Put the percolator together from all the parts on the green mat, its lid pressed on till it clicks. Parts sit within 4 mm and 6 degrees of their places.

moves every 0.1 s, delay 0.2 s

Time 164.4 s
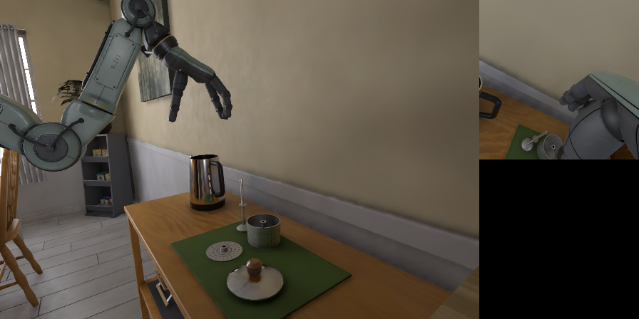C511 R474501422500600500593500538115t519487648i527625649m505626650r484626645e402513386

hold
Rm500498500
Ri497500500m500477498r500488501
Ri495500500m501448482r500451492
Ri493500499m502435455r502430465
Rm502453449r503439438
Rm502479463r504471444
Rm501495485
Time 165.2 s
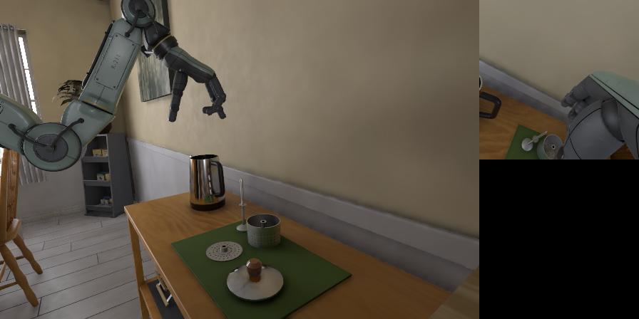C511 R474501422500600500593500538092t519487648i522623649m506573631r483577636e402513386

Rm501498492
Ri500501500m500500495
Rt500503501i500497500m500500496r500500499
R500501500501499498500t500507501i500494500
R502503499501499497500t500510501i500491500
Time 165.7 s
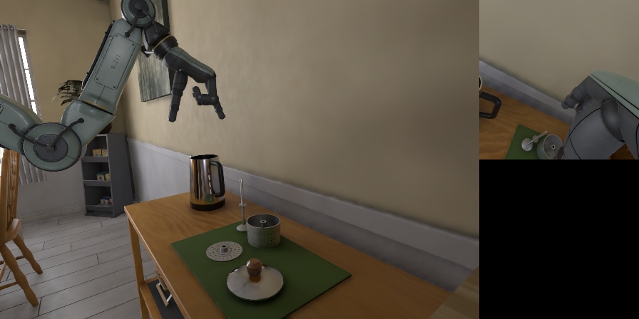C511 R474501422500600500593500538081t520487647i520621650m508552591r487548580e402513386

R505507499501499497500t500511500i500490500
R508511499501499497500t500510500i500490500
R511515499501498498500t500511500i500489500
R512516499501498498500t500511500i500489500
R512516499t500511500i500489500
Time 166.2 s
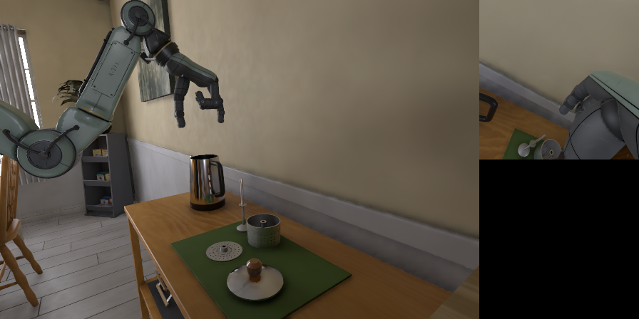C511 R477505422505600502592495540058t520502649i520606650m508552590r487548580e400516384

R512517499501499499500t500511500i500489500
R513517499t500510500i500489500
R513517499t500510500i500489500
R513517499500500499500t500510500i500489500
R512517499500499499500t500510500i501489500
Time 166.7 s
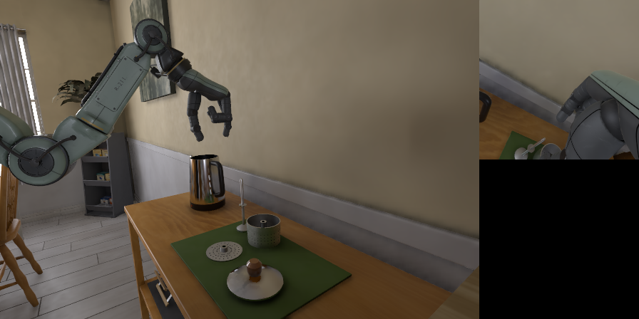C511 R484514421506600503591493542033t520518649i520589650m508552590r487548580e398519381

R512517499t500510500i500495500
R512517499t500510500i500496500
R512517499t500503499i500494499m500500499r500500499
R512517499500499499500t501512497i503484496m500500497r500500497
R511516499t500501500i500499500m500500501r499500500
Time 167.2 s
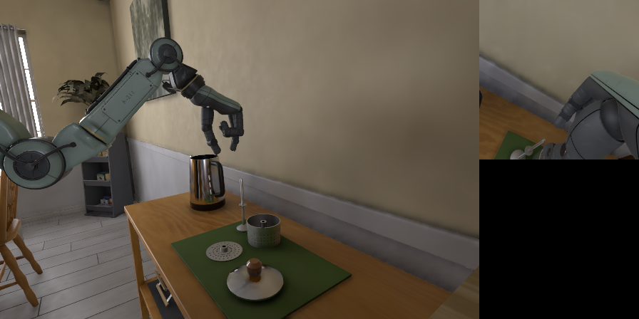C511 R491524421507600503590493543013t520533649i521578650m508552590r487548580e398520379

R510515499t500503500i500499500m500500501r500500501
R509513499t500509498i500495498m500500498r500501498
R508512499500500500500t499499501i499505501m500500501r500500501
R507510499m500500501
R506509500
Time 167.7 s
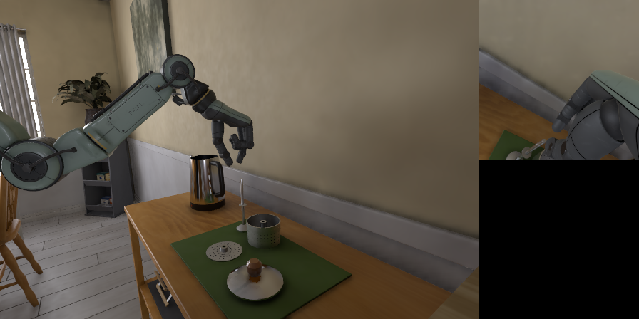C511 R497532421507600503590493544000t520542647i522567648m508552588r487549578e398521378

R505507500
R503506500
R502504500500499500500
R501503500
hold
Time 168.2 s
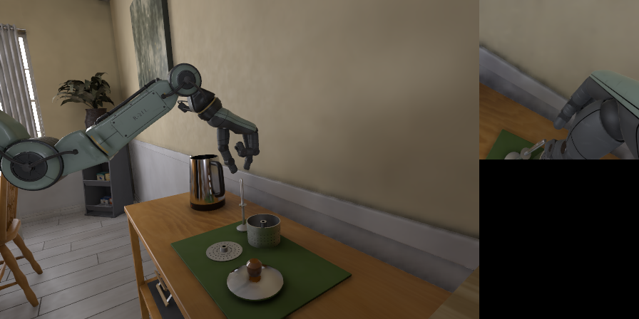C511 R500536421507600503590493544009t519536649i521576650m508552590r486548580e398521378

hold
R500500500
hold
R500505500
R499514500
R499519500
R500518500t500502500i500499500
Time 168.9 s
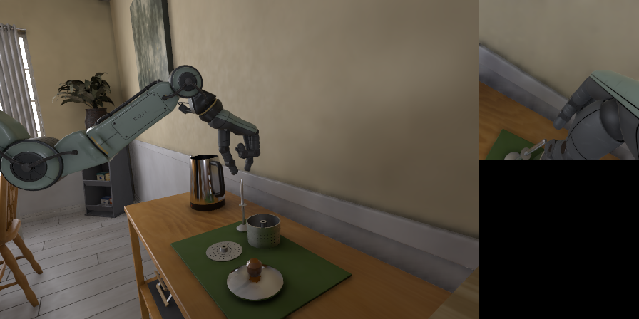C511 R500538421506600503589493544009t519536649i521576650m508552590r486548580e398521377

R500515500t501506500i501496500
R500511500500501500500t501507500i501495500
R500506500t500506500i500495500
Rt500505500i500495500
Rt500505500i501495500
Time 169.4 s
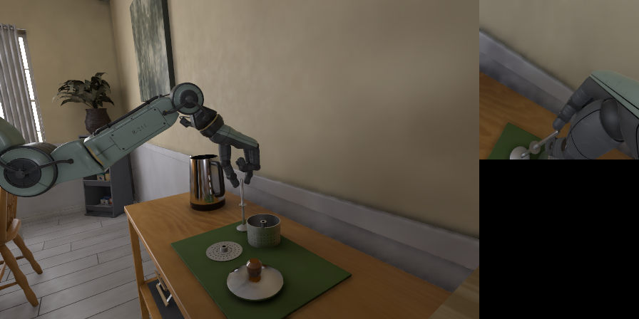C511 R500547420506600503590493544003t520541649i521573650m508552590r486548580e395523377

Rt500505500i501494500
Rt500503499i500497499
Rt501506497i501494497m500500498r500500498
Rt501509497i501492497m500499496r500500496
R500495500t501508497
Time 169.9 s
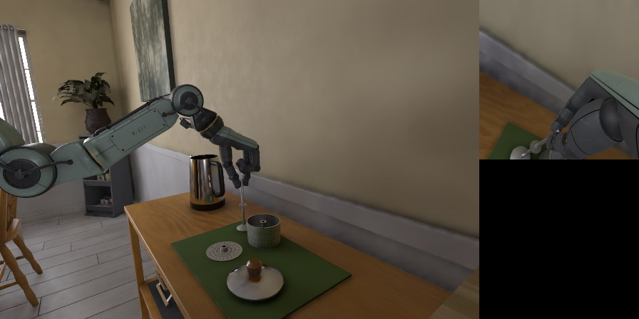C511 R500547421506600503590493544000t519545650i522568651m508552590r486548580e395524376

R500487500m500500496r500500496
R499475503500499500500m500500496r500500497
R497465506m500500496r500500497
R494457510500499500500m500500496r500501497
R492452514500498500500
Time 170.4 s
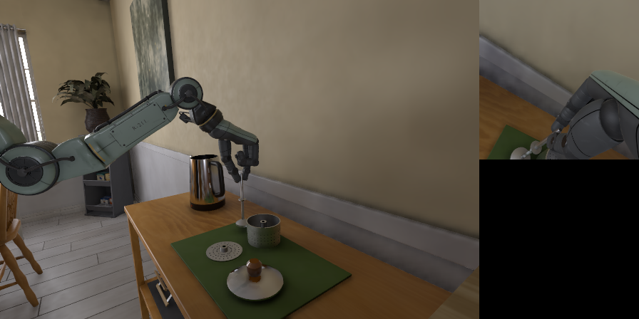C511 R500542421506600503589493544000t520545649i522568650m508552584r486548574e397522377

R490451518500498501500m500500496r500501497
R489452521500498501500
R487455524500498500500m500500497r500501497
R485458527500498500500
R482463532500497501500t501508498m500501498r500501498
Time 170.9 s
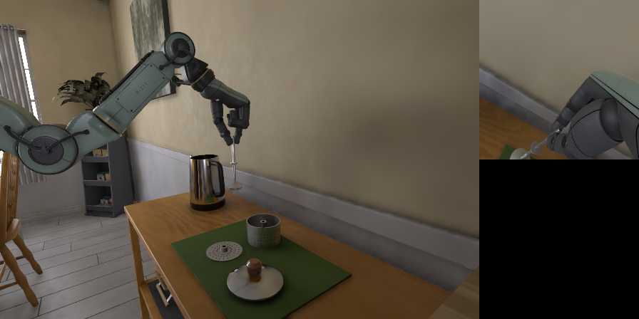C511 R495516429506600503588493547000t520545649i522568650m508552579r486549570e403513384

R480468537500497500500
R478477540500497500500
R476486543
R475495545500498500500
R474503546500498500500
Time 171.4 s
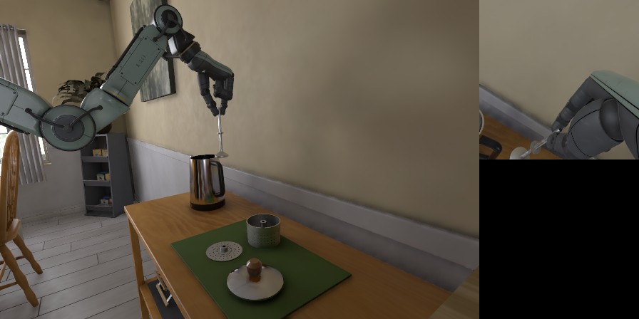C511 R484497448506600504586493551000t520545649i522568650m508553576r486551568e405504397

R476507543500498500500
R479508538
R484506529501499500500
R489505520
R494502512
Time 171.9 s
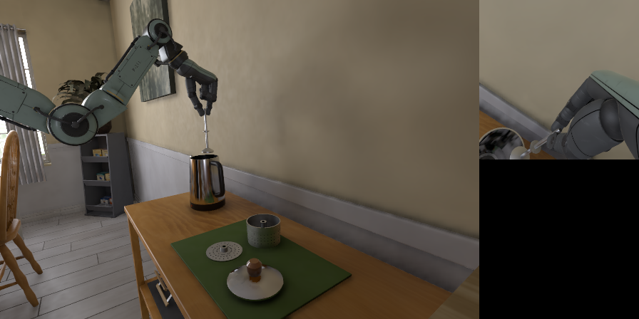C511 R470498472506600504584493554000t520546649i522568650m508553576r486551568e396503410

hold
R499500500
hold
hold
R500508500
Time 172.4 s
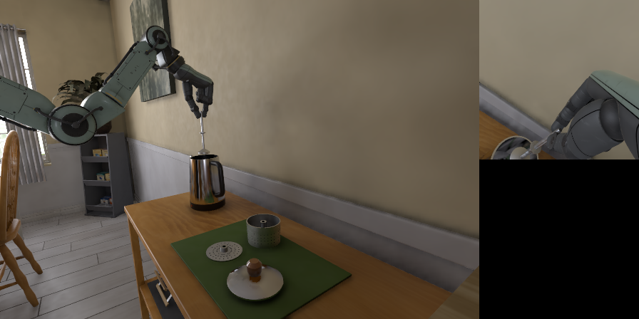C511 R467499478506600504584492554000t520546649i522568650m508553576r486551568e394503413

R500522500
R500537499
R500547499
R499551499501500499500
R499551500
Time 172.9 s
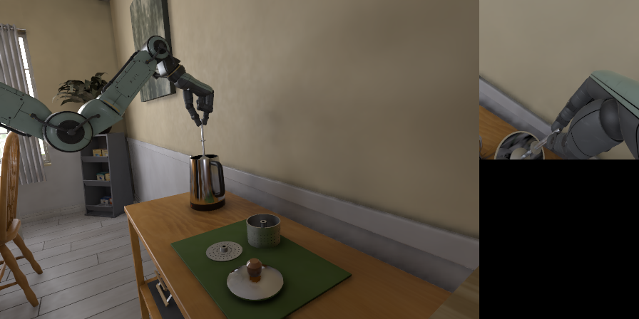C511 R467509478506600504584493554000t520546649i522568650m508553576r486551568e391508410

R500544500
R500535500
R500525500
R499517499
R499512499
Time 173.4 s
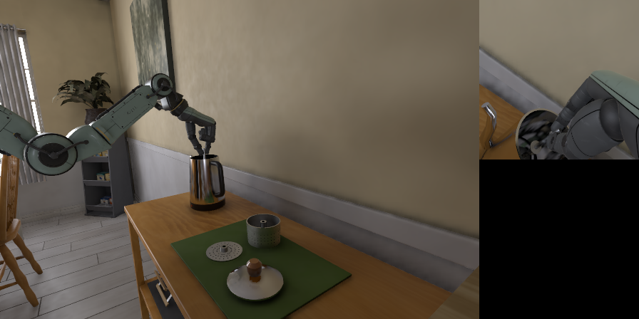C511 R467534478507600505584492554000t520546649i522568650m508553576r486551568e384520404

R500511500m500501499r500501500
R500508500t501504499i501496499
Rt500499500i500501500m500499500r500499500
R500500500m500499501r500499500
Rt500499500
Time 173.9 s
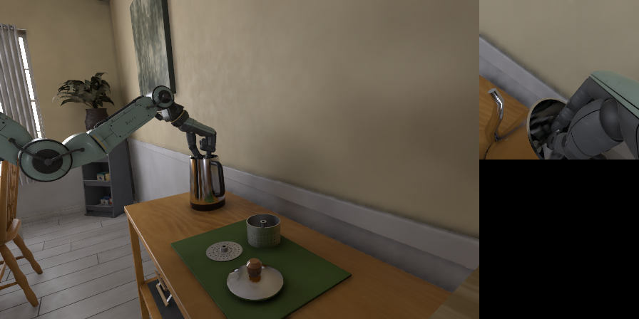C511 R467542477507600505584491554000t520545649i522568650m508554576r486551568e382523402

Rt500499500i500501500
Rt500498500i500502500
Rt500494500i499506500m500500501r500500501
Rt500493500i499507500m500498504r500499506
Rm500499508r500497507
Rm500500506r500498508
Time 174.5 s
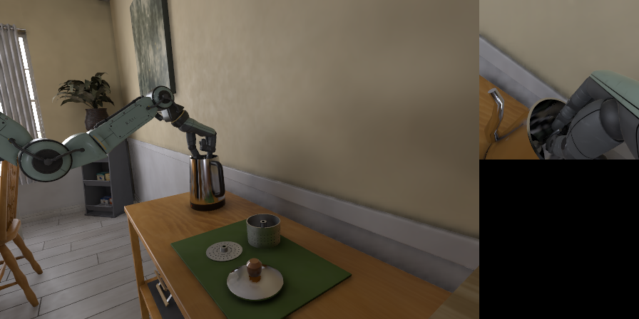C511 R467542477507600505584491554003t519540649i521572650m508553577r486550568e382523402

Rm500500504r500500506
R500491500m500500503r500501504
R500477500t500501500i500498500r500500503
R501469498t500499500i500500499m500500503
R503468494m500500503r500500501
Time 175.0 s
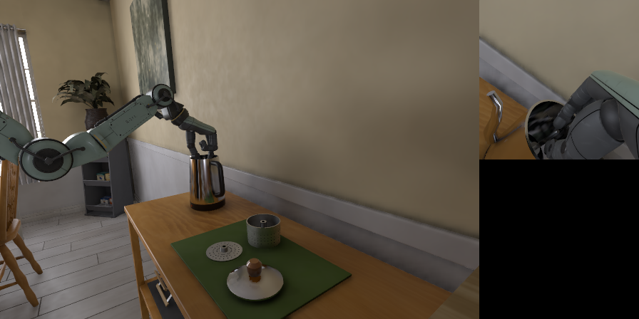C511 R467540478507600505584491554009t519536649i521577651m508552585r486549578e382522402

R510472484500502501500i500501500
R518479471500503501500m500501502
R524489461500503500500
R526498456499503500500
R527505455499503500500
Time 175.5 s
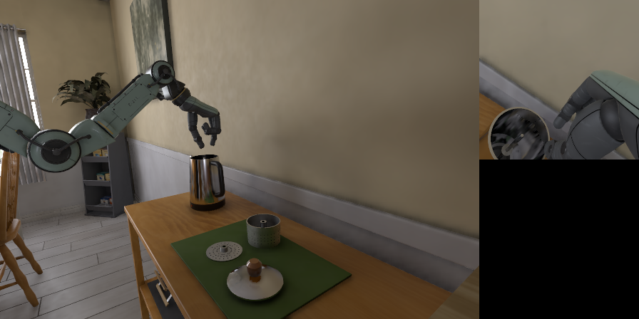C511 R473524468507600505585491552010t519535649i521577650m508552589r486548580e388517402

R527511455500503500500
R526516456500503500500
R526518457500503500500
R525521459500503500500
R524525460499503500500
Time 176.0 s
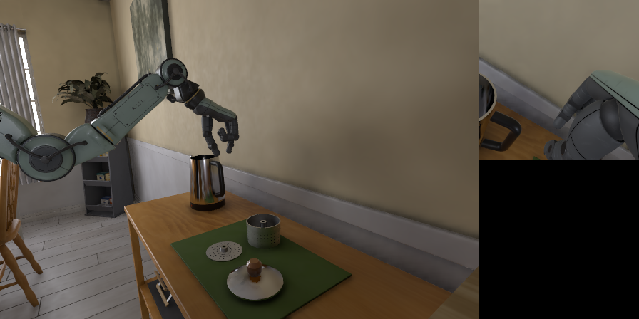C511 R488529443507600504588492547010t519535649i521577650m508553589r486548580e394519390

R523527461499503500500
R523529461500503500500
R523530462500503499500
R522531464500503499500
R520531467500503499500
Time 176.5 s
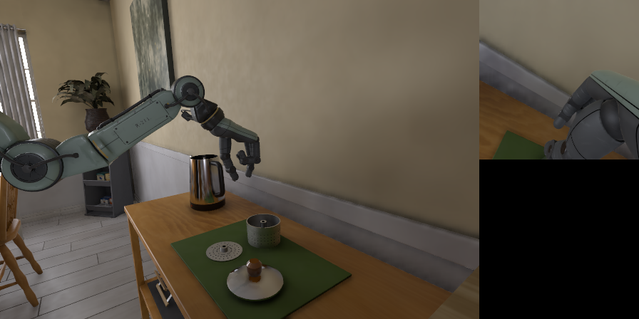C511 R501543424506600503590493543010t519535649i521577650m508553589r486548580e397521378

R518528471
R514522477500502499500
R510514483
R506507490
hold
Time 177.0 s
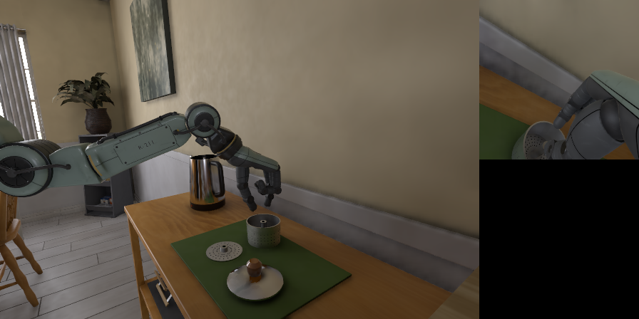C511 R512558406507600503592492538010t519535649i521577650m508553589r486548580e399521370

hold
R499500501
hold
hold
R500509501
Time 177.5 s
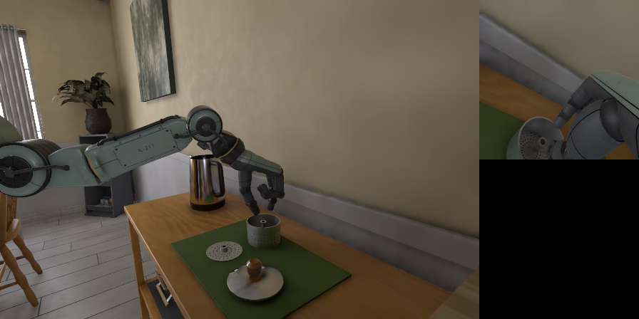C511 R513560404507600503592492538010t519535649i521577650m508553589r486548580e400521369

R499518501
R499521501
R500518500t500503500i500497500
R500514500t500506500i500494500
R500509500t500506500i500494500
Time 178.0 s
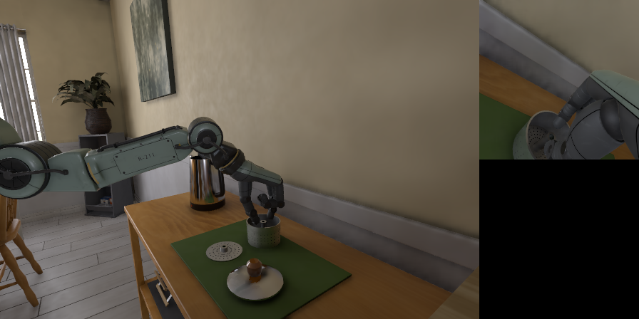C511 R513568404507600503592492538010t519535649i521577650m508553589r486548580e399522369

Rt500506500i501494500
Rt500502499i500498499
Rt501505498i501494498m500500499r500500499
Rt501507497i501492497m500499496r500500496
R500500500i501493498
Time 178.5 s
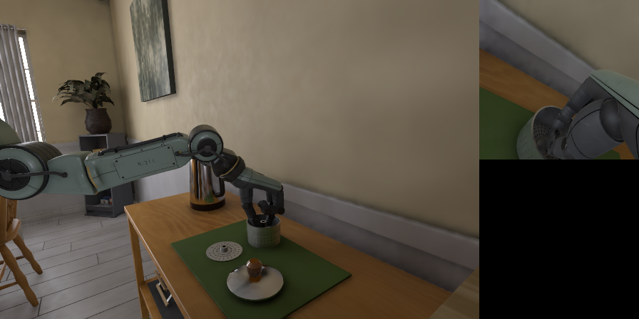C511 R513571404507600503592492538003t519540649i521572651m508553589r486548580e399522369

Rm500500496r500500496
R500498500m500500496r500500497
R500492500m500500496r500500497
R499482501m500500496r500501497
R496470506500499500500m500500496r500501497
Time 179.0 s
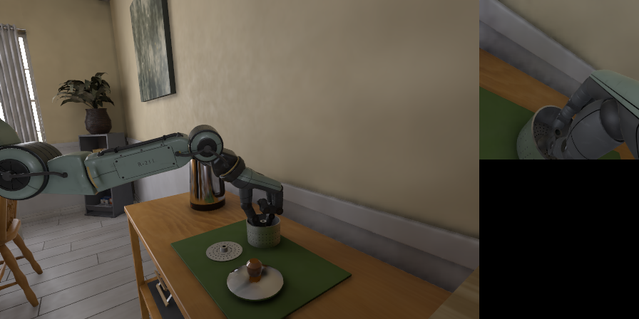C511 R513571404507600503592492538002t519541648i521571650m508552584r486549575e399522369

R493461512500498501500
R489456518500497501500m500501498r500501498
R487454523500497500500
R484456527500497500500
R482458530500497501500
